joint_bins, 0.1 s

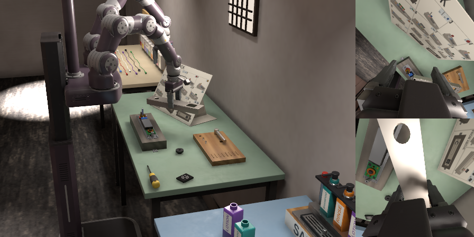R joints -31 28 54 62 -1 34 -102, 429 30 166, 2 0 -100, 73 69 2, 60. L joints 15 28 3 109 1 41 32, 433 289 314, -1 -1 -100, 73 -68 0, 94. Torso joints 861. Base. Camera -86 -2019 938, 23 90 -38, 97 -25 0

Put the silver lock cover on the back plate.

118 112 136 144 127 120 167 134 128 128 128 128 128 128 128 255 128 128 128 128
